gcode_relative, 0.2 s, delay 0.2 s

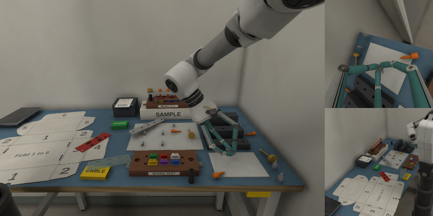R 291 -596 57, -8 -58 -81, 11 80 -59, 8, tips 0 -8 197, 11 4 199, -11 3 199. Base. Camera -218 -435 435, 91 11 -41, 10 -99 -4

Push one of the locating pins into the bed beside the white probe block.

G91 G1 X-0.2 Y23.1 Z2.5 A8.7 B-1.3 C-0.2 S0.0
